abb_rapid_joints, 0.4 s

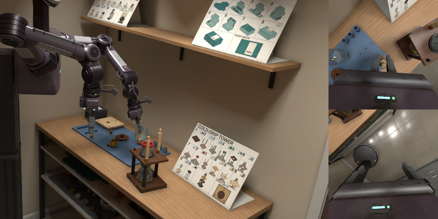R joints 31 129 -30 140 -68 25 125, 269 -397 415, 0 0 -100, 0 -100 0, 110. L joints 90 20 -117 86 -49 -13 135, 563 49 209, 33 -11 -94, -34 -94 0, 17. Torso joints 918. Base. Camera 191 -1807 997, 24 91 -33, 97 -22 10
T_ROB_R: MoveAbsJ [30.7,129.0,-30.2,139.7,-67.5,25.4,124.6], vmax, fine, tool0;
T_ROB_R: g_MoveTo 110.0;
T_ROB_L: MoveAbsJ [89.6,20.3,-116.8,85.9,-49.0,-13.3,134.9], vmax, fine, tool0;
T_ROB_L: g_MoveTo 16.5;
Set_torso [917.8];
Set_base [0.0,0.0,0.0];

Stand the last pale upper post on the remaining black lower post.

T_ROB_R: MoveAbsJ [30.7,129.0,-30.0,139.8,-67.6,25.6,124.7], vmax, fine, tool0;
T_ROB_L: MoveAbsJ [93.0,11.3,-112.2,86.5,-54.3,-10.2,133.7], vmax, fine, tool0;
T_ROB_L: g_MoveTo 0.3;
Set_base [0.1,0.1,0.0];
